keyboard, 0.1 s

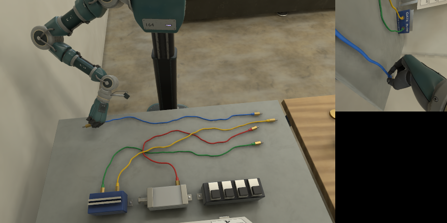R -391 864 483, -67 73 -11, 17 0 -99, 0, tips 11 36 124, 17 56 126, 6 45 63, -10 42 57, -22 42 52. Base. Camera 910, -3 85 53, 100 4 0

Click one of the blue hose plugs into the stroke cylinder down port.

> d13 r7 s8 q3
